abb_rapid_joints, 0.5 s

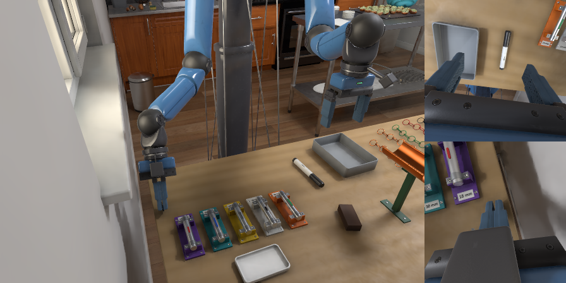R joints 44 6 81 24 -56 -40, 496 -513 877, 60 -12 -79, -20 -98 0, 3. L joints -25 31 85 2 -111 -158, 564 -16 1053, 5 -6 -100, -7 -100 5, 94. Torso joints 802. Camera 1049 -581 1442, -77 30 -56, 38 92 -3
T_ROB_R: MoveAbsJ [43.9,6.1,80.6,23.8,-55.7,-40.5], vmax, fine, tool0;
T_ROB_R: g_MoveTo 2.9;
T_ROB_L: MoveAbsJ [-24.9,30.7,84.6,1.8,-111.2,-158.5], vmax, fine, tool0;
T_ROB_L: g_MoveTo 94.0;
Set_torso [801.8];

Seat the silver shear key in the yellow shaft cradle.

T_ROB_R: MoveAbsJ [33.3,6.0,88.0,21.8,-60.4,-28.0], vmax, fine, tool0;
T_ROB_R: g_MoveTo 0.0;
T_ROB_L: MoveAbsJ [-24.9,30.8,84.6,1.8,-111.2,-158.5], vmax, fine, tool0;
